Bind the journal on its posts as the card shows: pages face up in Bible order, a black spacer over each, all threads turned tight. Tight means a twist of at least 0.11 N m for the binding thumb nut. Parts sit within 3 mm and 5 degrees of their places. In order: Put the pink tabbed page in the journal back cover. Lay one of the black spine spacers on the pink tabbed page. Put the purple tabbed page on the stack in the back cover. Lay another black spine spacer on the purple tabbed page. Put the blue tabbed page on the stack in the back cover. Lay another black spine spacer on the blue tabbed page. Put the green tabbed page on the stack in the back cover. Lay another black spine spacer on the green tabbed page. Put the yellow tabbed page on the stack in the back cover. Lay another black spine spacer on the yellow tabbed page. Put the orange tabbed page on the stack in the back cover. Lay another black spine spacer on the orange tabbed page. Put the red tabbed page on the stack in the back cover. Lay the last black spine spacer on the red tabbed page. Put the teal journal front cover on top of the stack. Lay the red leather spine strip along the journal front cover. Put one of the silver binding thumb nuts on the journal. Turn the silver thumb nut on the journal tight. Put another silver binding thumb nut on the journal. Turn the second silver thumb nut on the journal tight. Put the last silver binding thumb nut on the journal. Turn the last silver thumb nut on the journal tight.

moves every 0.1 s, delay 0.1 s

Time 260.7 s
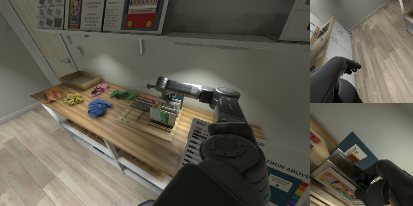C538 R526618402516599495542498591000t515540624i524555625m506556625r490540562l479539556e576569342 L381570216500600500596500471096t515512623i521394624m504394625r487393622l472396602e397554137 E457539

Rr500500497l500500498
Rr500500497l500500498
hold
Rr500501498l500501498
hold
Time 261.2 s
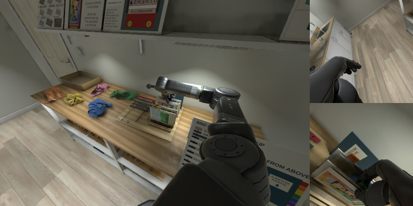C538 R525618402516599495542498591000t515540624i524555626m507555625r490540558l479540553e576569342 L381570216500600500596500471096t515512623i521394624m504394625r487393622l472396602e397554137 E457539

hold
Rr499501498l500501499
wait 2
R500492500r500502499l500501499
R499484500500501501500
R496471501501502504500
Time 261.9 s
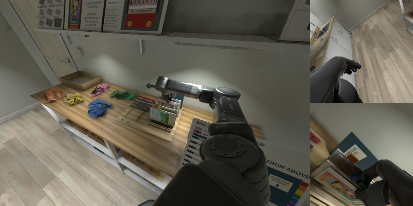C539 R525616402516599495543498590000t515540624i523555626m507555625r490543556l478542551e576568342 L381570216500600500596500471096t515512623i521394624m504394625r487393622l472396602e397554137 E457539

R493465502501504508500
R490471503502505513500
R488483504502507516500
R487492506502508518500
